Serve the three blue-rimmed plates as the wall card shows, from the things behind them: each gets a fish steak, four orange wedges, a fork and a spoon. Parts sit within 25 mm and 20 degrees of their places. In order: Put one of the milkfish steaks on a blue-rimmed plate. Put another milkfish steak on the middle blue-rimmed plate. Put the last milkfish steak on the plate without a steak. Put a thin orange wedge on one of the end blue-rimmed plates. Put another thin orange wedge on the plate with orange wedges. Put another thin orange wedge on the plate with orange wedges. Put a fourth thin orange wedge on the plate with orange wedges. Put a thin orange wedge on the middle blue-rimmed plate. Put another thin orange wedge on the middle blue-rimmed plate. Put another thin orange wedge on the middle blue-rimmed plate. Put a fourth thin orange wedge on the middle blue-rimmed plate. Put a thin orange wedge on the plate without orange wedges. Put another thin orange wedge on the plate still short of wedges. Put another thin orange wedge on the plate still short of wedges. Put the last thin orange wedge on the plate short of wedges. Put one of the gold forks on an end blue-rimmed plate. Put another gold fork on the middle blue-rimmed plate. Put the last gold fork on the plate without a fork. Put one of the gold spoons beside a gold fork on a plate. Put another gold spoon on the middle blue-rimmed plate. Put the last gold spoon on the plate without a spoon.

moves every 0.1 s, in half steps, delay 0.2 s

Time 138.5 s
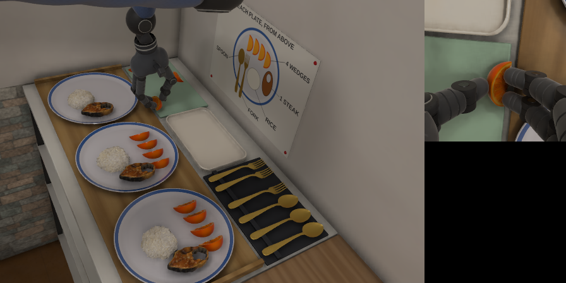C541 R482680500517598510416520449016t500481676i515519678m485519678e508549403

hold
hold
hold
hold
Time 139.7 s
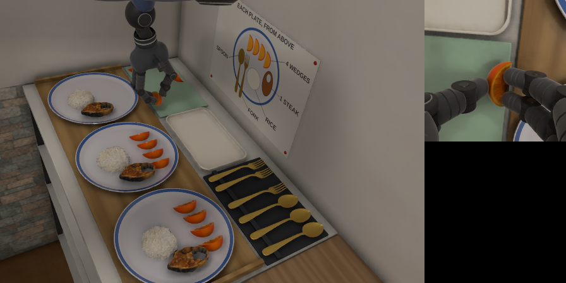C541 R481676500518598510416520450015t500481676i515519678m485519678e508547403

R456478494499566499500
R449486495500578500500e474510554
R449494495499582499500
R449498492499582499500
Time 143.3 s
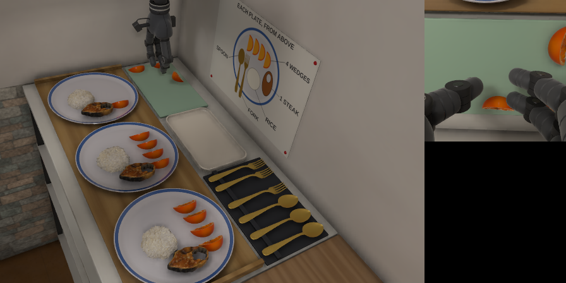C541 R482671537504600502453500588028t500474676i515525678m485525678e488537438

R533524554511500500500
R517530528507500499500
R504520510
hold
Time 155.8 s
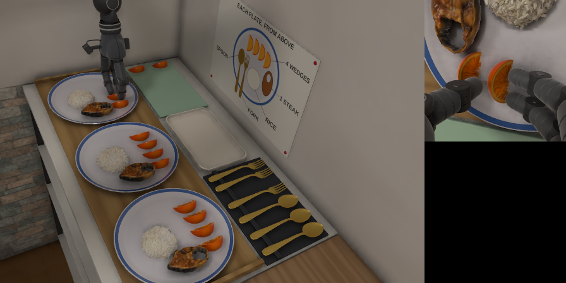C541 R451680506511598482450521584027t500474677i515524678m485524678e485539442

R499468552513424505500e500456497
R499484558514416506500e503474494
R502494558512412508500e507486490
R503494560512412510500e509488489
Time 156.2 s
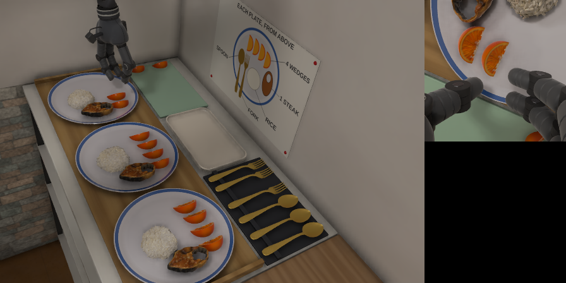C541 R451671514514599494421515559027t500474676i515524678m485524678e485529441

R502498558511414515500e507494490
R501496559509414516500e505492493
R500496562506412516500e491500511
R500500562504412516500e479504525
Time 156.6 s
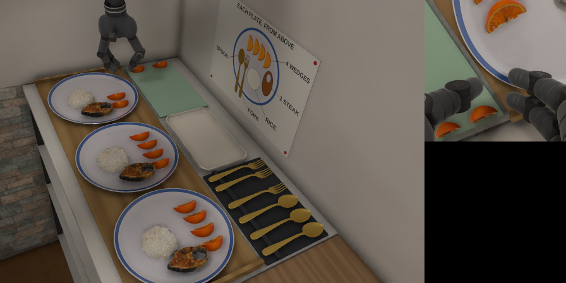C541 R452671527505600508400505499027t500474676i515524678m485524678e486524440

R502504561504418516500e478530529
R501512554501426513500e478558532
R501520537500448508500e476558533
R498532518500472506500e475544529
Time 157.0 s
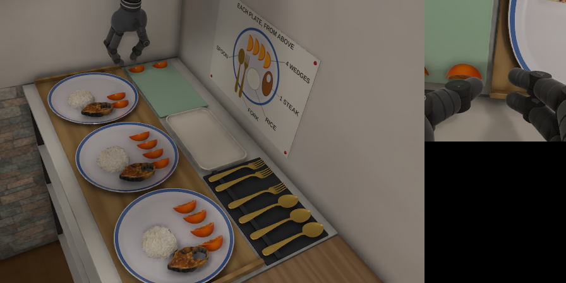C541 R452672541487599508422495438027t500474676i515524678m485524678e482525444

R498522507501488501500e484524518
Re493516507
hold
R496496498500500500500
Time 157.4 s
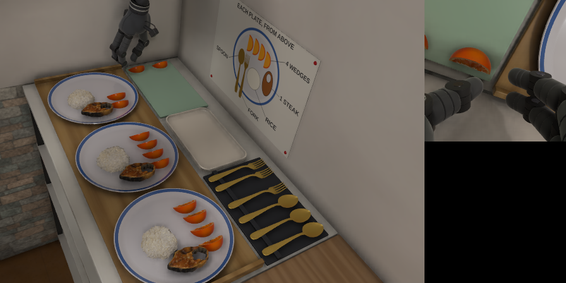C541 R453678546481598503441491420027t500474676i515524678m485524678e478533450

hold
hold
R499508501
R497520503e491532508
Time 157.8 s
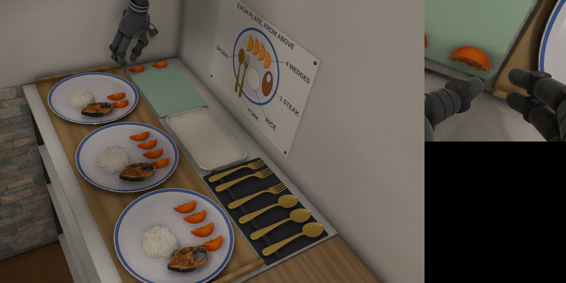C541 R452677546481598503441491419027t500474676i515524678m485524678e478534450

R503526497e500548500
R512524492e505544493
R523516484
R533504480
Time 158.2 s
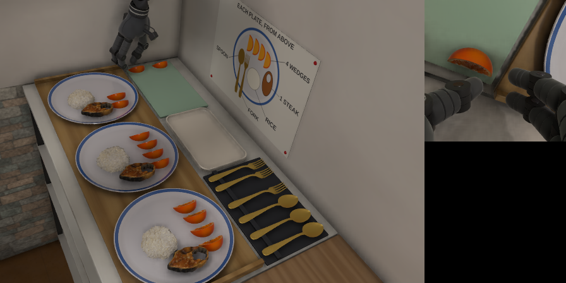C541 R453681547481598503441491419027t500474676i515524678m485524678e478538450

R532498479
R526496481
R513480491
R501460499500502500500
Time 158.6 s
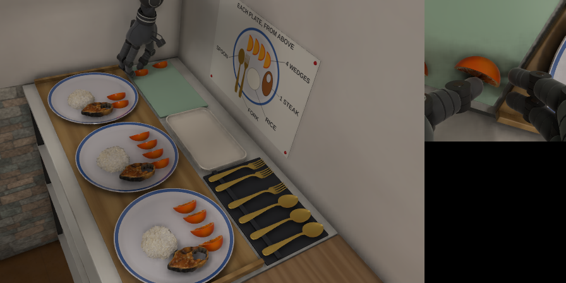C541 R459684543481598503441491419027t500475676i515524678m485524678e481541446

R497458503497524497500
R499470501497554494500
R503484500497572494500e518518481
R508492500496580493500e509520489
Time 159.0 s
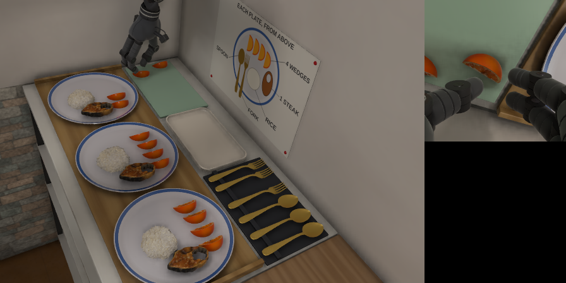C541 R461678542482598504435491424027t500475676i515524678m485524678e484537443

R506496503495582494500
R507498502495582494500
R508498500492582494500
R507496502492582497500e485526516
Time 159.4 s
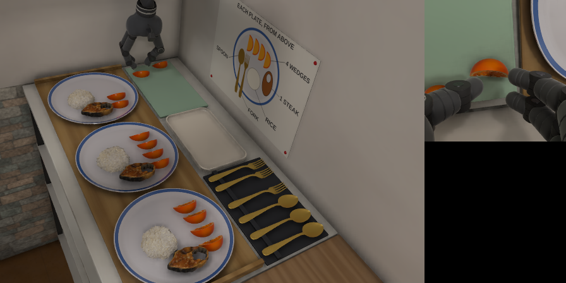C541 R463676543491599510404494473027t500475676i515524678m485524678e487541439

R507498502492582497500e479514522
R508496503492582497500
R508496503492582500500
R510498502493580501500e481530520
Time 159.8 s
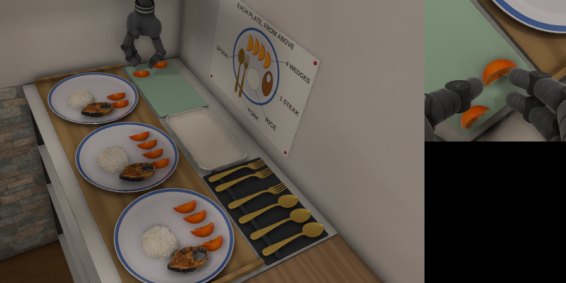C541 R466676543499600507406497535027t500475676i515524678m485524678e486545440

R507506502493562501500
R501512501496540501500
R499510499497520500500
hold
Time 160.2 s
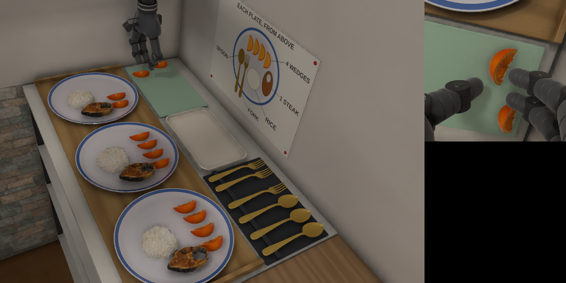C541 R469677544500600501439499580027t500475676i515524678m485524678e482550443

hold
hold
R490498495501512499500
R485498492501524499500
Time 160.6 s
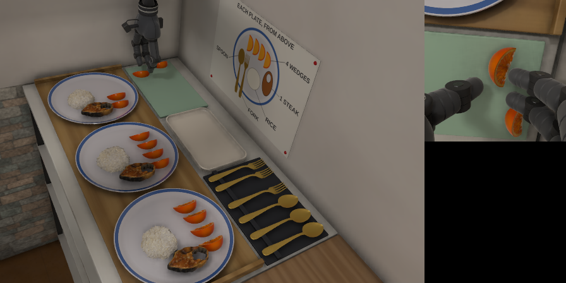C541 R469678544500600500447500585027t500475676i515524678m485524678e482552444

R482498489500526500500
R482498489500524500500
R488498492500516500500
hold
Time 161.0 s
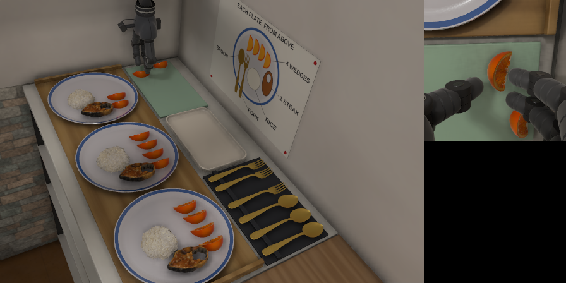C541 R467678543500600500459500591027t500475676i515524678m485524678e483554443

hold
R496512498t500503500i500496500m500496500
R496524498499500501500t500504500i500495500m500495500
R496524498t500504500m500495500
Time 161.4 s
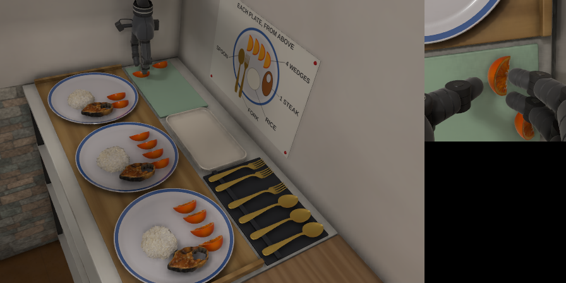C541 R465678542500600500466500594027t500475676i515524678m485524678e483555442

R497514500t500504500i500495500m500495500
R496506498t500504500i500495500m500495500
Rt500504500i500495500m500495500
Rt500499500i500499500m500499500
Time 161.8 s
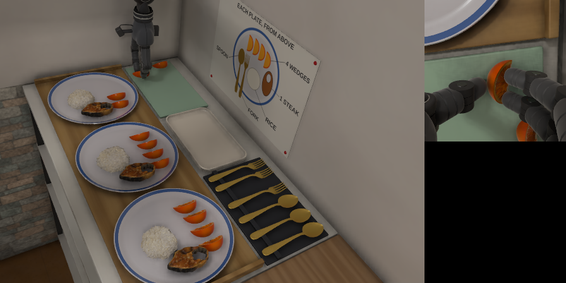C541 R465684542499600499466500594017t500479676i515519678m485519678e482558443

R500498497t500502499i500499499m500498499
R506498492500494500500
R518498484500484500500t500504499i500498499m500498499
R531498471500466500500e516484485
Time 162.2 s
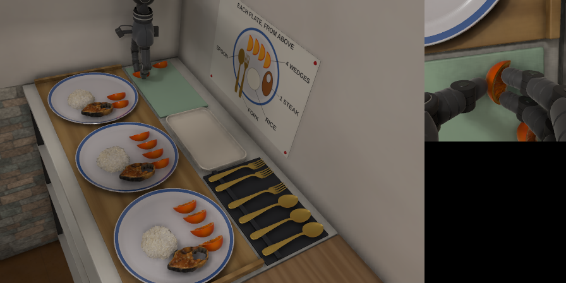C541 R465684542500600500466500594014t500480676i515516678m485516678e482558442

R540498461500450500500m500497499
R541498453501436499500
R537498449500426500500
R533498450500422500500e525470471
